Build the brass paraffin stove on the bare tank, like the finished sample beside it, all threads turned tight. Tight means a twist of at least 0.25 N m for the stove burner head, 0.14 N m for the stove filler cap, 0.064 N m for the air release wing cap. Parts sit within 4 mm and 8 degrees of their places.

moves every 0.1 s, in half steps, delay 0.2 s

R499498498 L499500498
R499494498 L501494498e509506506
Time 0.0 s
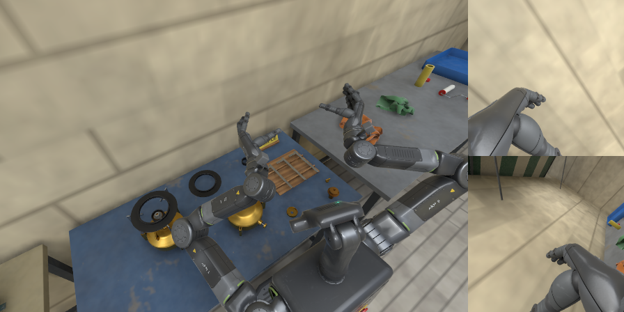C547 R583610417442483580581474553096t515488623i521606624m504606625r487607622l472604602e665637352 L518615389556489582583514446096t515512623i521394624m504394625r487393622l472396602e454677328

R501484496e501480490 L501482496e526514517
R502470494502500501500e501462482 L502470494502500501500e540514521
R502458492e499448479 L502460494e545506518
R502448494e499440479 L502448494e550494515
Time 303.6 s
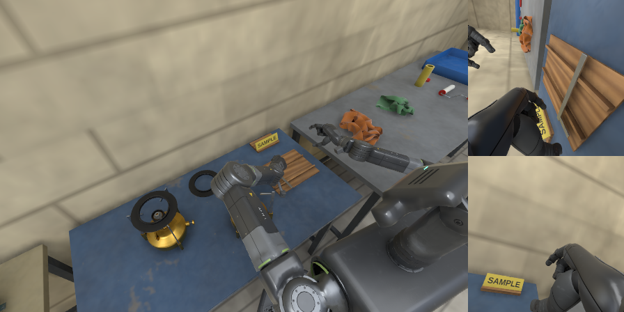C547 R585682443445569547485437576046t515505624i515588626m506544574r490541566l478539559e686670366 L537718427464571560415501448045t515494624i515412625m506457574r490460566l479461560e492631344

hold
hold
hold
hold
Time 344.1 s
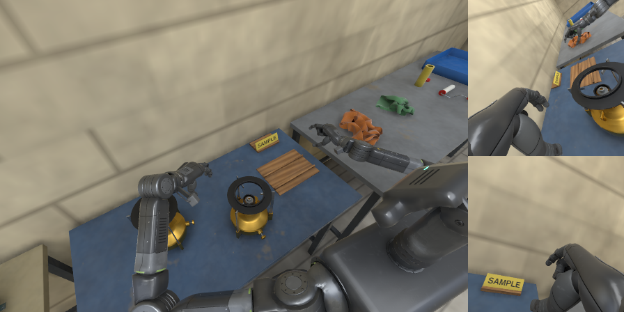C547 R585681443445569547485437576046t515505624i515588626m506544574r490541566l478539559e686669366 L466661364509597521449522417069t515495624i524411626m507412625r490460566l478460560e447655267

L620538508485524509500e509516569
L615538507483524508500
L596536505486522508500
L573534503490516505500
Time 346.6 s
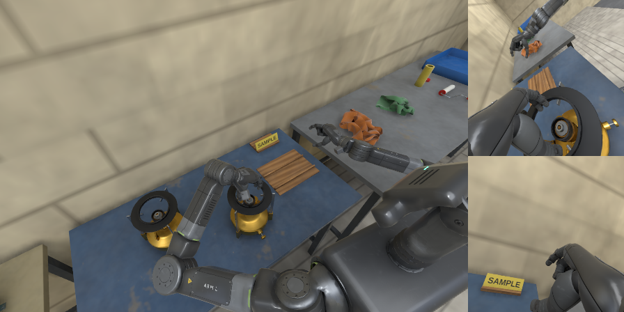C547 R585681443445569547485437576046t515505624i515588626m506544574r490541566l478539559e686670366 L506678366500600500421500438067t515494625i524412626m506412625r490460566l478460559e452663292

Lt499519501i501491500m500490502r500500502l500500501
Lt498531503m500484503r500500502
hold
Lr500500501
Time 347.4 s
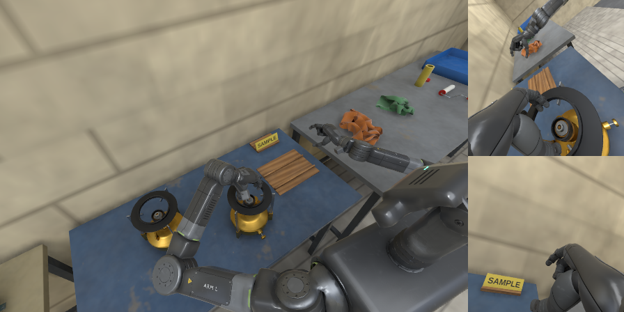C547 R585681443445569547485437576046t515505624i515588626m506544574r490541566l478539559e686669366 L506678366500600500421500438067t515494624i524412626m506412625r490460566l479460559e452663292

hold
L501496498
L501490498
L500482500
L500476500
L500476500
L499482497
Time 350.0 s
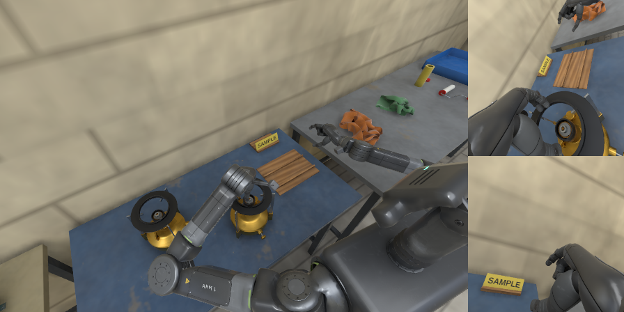C547 R585681443445569547485437576046t515505624i515588626m506544574r490541566l478539559e686669366 L506673365500600500484500401068t515494624i524412626m506412625r490460566l479460559e451659292

L500514500500464500500
L501520498500478500500
L500522500
L499520502500498500500
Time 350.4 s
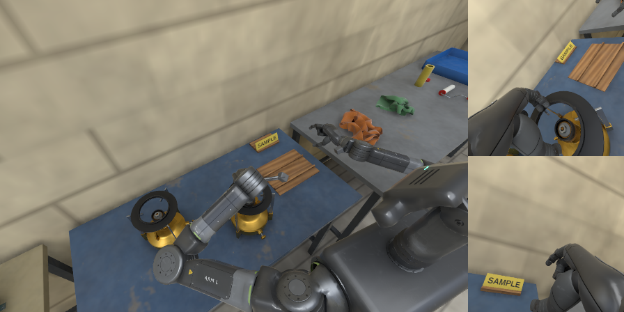C547 R585681443445569547485437576046t515505624i515588626m506544574r490541566l478539559e686669366 L506675366500600500520500402068t515494624i524412626m506412625r490460566l479460559e453660297

L500512504
L499506506
hold
L500498500
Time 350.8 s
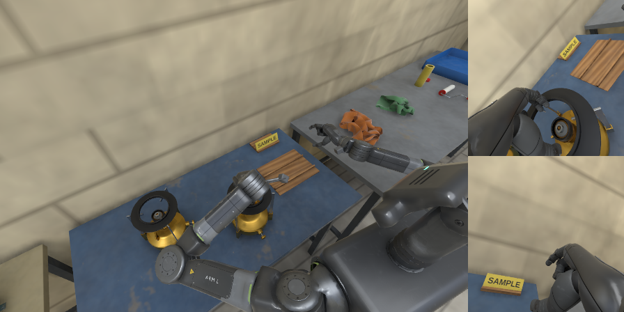C547 R585681443445569547485437576046t515505624i515588626m506544574r490541566l478539559e686669366 L506678366500600500522500402068t515494624i524412626m506412625r490460566l479460559e454662297

L499496497
L500490496
L501482494
L501474494
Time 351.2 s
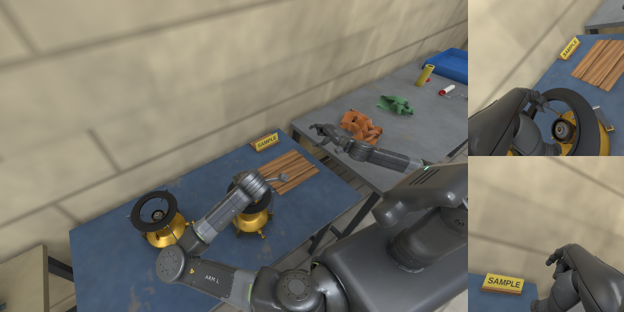C547 R585681443445569547485437576046t515505624i515588626m506544574r490541566l478539559e686669366 L506678366500600500522500402068t515494624i524412626m506412625r490460566l479460559e454662297

L500474496
L499478497
hold
hold
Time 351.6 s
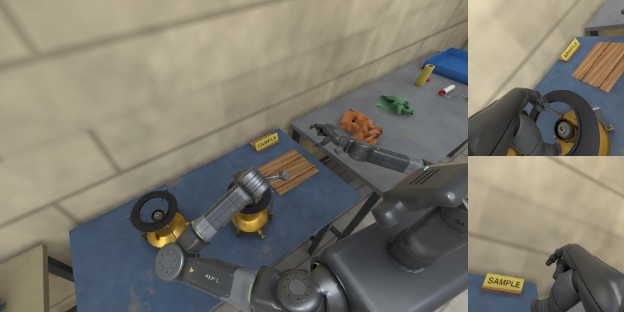C547 R585681443445569547485437576046t515505624i515588626m506544574r490541566l478539559e686669366 L506673366500600500522500402068t515494624i524412626m506412625r490460566l479460559e454659299

hold
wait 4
L500504500
L499510502
L499518502
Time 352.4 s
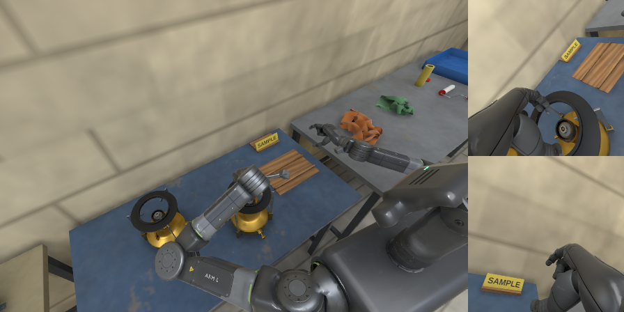C547 R585681443445569547485437576046t515505624i515588626m506544574r490541566l478539559e686669366 L506673366500600500522500402068t515494624i524412626m506412625r490460566l479460559e454659299

L498524503
L498522503
L497518505
L497510505
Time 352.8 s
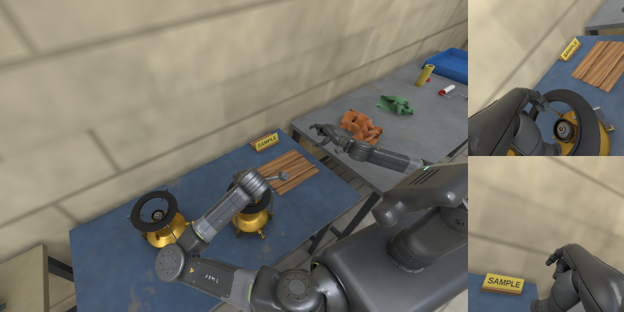C547 R585681443445569547485437576046t515505624i515588626m506544574r490541566l478539559e686669366 L506677366500600500522500402068t515494624i524412626m506412625r490460566l479460559e454661298

L497504505
L497500505
L497500505
hold
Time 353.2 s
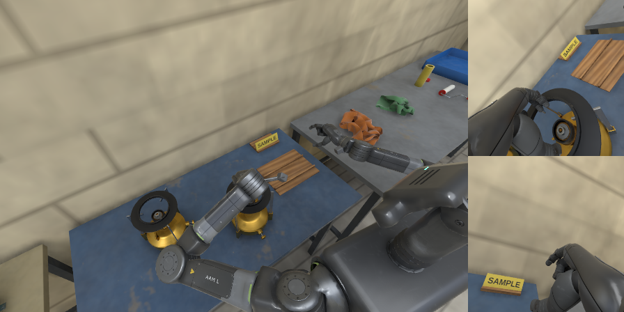C547 R585681443445569547485437576046t515505624i515588626m506544574r490541566l478539559e686669366 L505678367500600500522500402067t515494624i524412626m506413625r490460566l479460559e454662297

L498500503
Lm500497500
hold
hold
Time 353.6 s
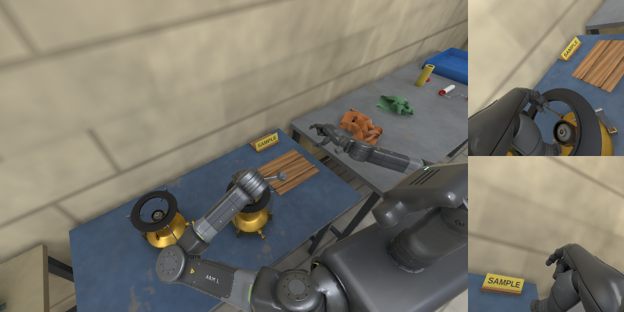C547 R585681443445569547485437576046t515505624i515588626m506544574r490541566l478539559e686669366 L505678368500600500522500402067t515494624i524412626m506413625r490460566l479460559e454662297

Lm500497501
Lm500497501
hold
Lm500497500
Lm500497500
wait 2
L498502499
L499502497
L500502496
L501502494m500498500
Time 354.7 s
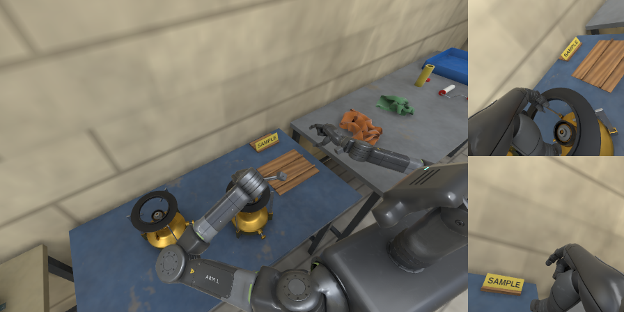C547 R585681443445569547485437576046t515505624i515588626m506544574r490541566l478539559e686669366 L505678368500600501522501402068t515494624i524412626m506411625r490460566l479460559e454662297

L502502492
L502500492
L502500492
Lm500501500
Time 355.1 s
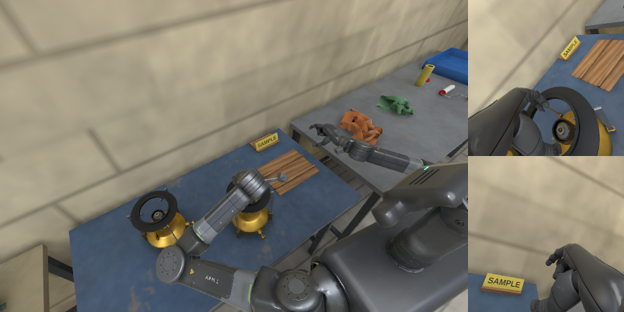C547 R585681443445569547485437576046t515505624i515588626m506544574r490541566l478539559e686670366 L505679367500600500522500402069t515494624i524412626m506410625r490460566l479460559e454662297

hold
Lm500502500
hold
hold
hold
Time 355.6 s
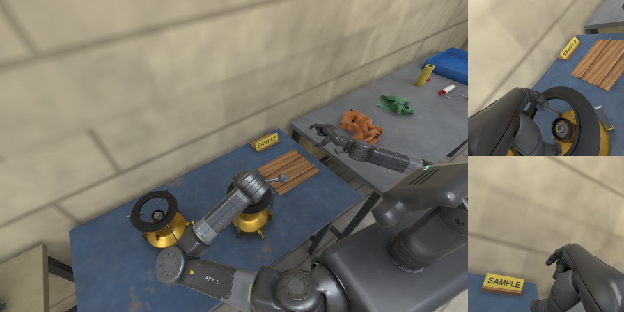C547 R585681443445569547485437576046t515505624i515588626m506544574r490541566l478539559e686669366 L505679366500600500522500402068t515494624i524412626m506411625r490460566l479460559e454662297

hold
hold
L499498497
hold
L500498496
L500500496
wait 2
Lt500495501i500502500m500503500
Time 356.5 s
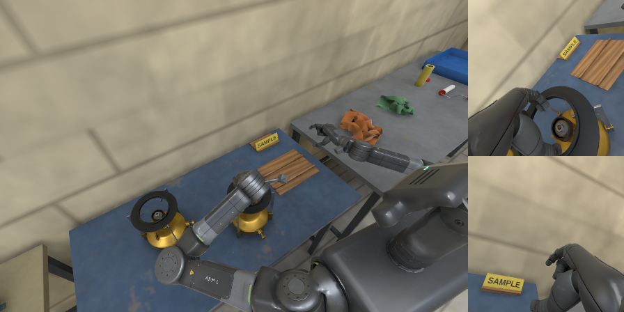C547 R585681443445569547485437576046t515505624i515588626m506544574r490541566l478539559e686669366 L505678365500600500522500402068t515494624i524412626m506411625r490460566l479460559e453662296

Li500504500m500505500
Lt500496500
L500498500t500497500i499501500m500502500
Lt501485499i499506500m500506499r500499498l500500499
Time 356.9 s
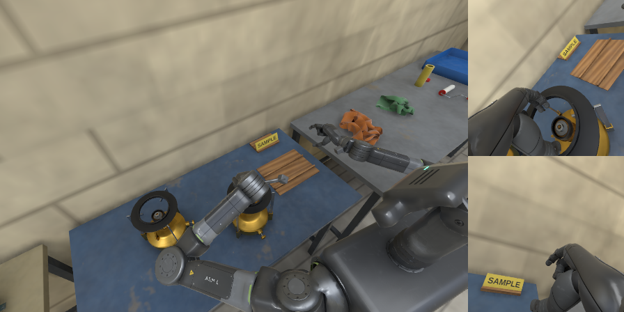C547 R585681443445569547485437576046t515505624i515588626m506544574r490541566l478539559e686669366 L505679365500600500522500402060t515490625i524415626m506416625r490460566l479460559e453662296

Lt500497500i500501500m500502500r500499500l500501500
Lt500503500m500499500r500500501l500501501
Lm500497500
hold
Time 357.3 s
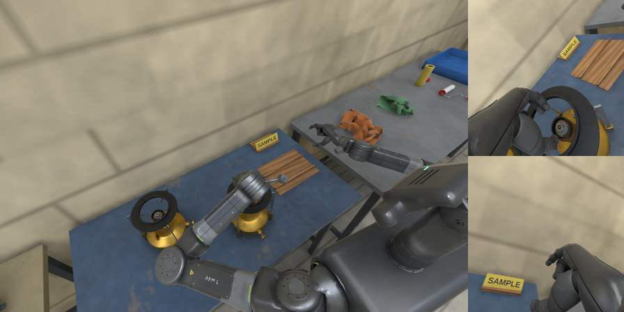C547 R585681443445569547485437576046t515505624i515588626m506544574r490541566l478539559e686669366 L505678365500600500522500402049t515483624i524418626m506419625r490459565l478461559e454662296

L498496499
L500492500
L500482500
L501474498e498482508
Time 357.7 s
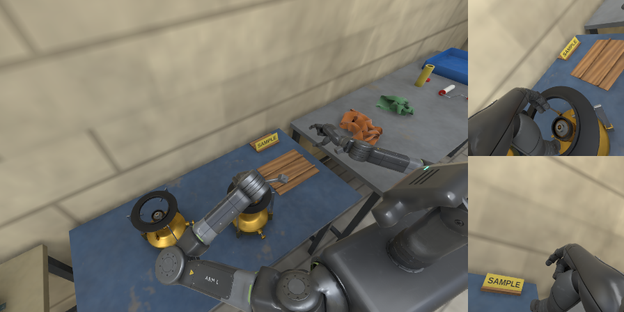C547 R585681443445569547485437576046t515505624i515588626m506544574r490541566l478539559e686669366 L505678366500600500522500402058t515489625i524417626m506416625r490460566l478461560e453661297

L499472497
L499478497
L500486500
L500494500
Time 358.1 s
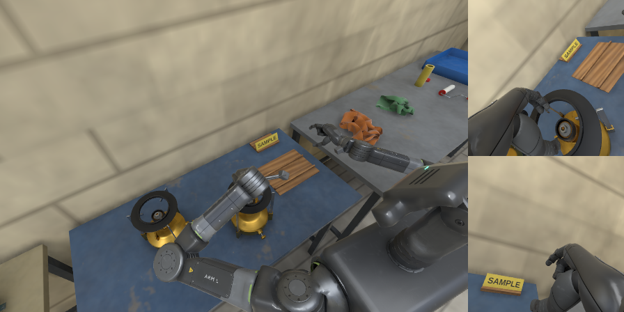C547 R585681443445569547485437576046t515505624i515588626m506544574r490541566l478539559e686669366 L505673365500600500522500402058t515489625i524417626m506416625r490460566l478461560e453659298

hold
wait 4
L497506498
L495514497
L490524496
